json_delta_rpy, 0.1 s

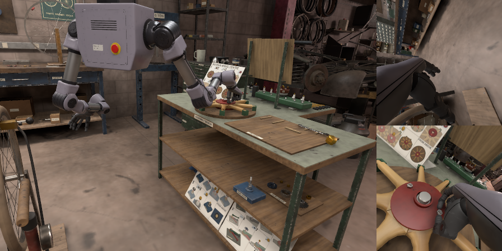R 590 -446 860, 9 10 -99, 91 -42 4, 6, tips 15 31 108, 22 61 110, 5 43 74, -11 40 65, -27 38 59. L 188 446 668, -52 1 -85, -22 -97 12, 96, tips 15 12 123, 26 -105 124, 5 -106 125, -16 -106 122, -40 -102 103. Base. Camera -956 -664 1232, 90 29 -33, 33 -94 4

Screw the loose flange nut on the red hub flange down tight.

{"right": {"position": {"x": 0.6, "y": 0.0, "z": 0.0}, "rotation": {"roll": -1.5, "pitch": -1.5, "yaw": 12.1}}}
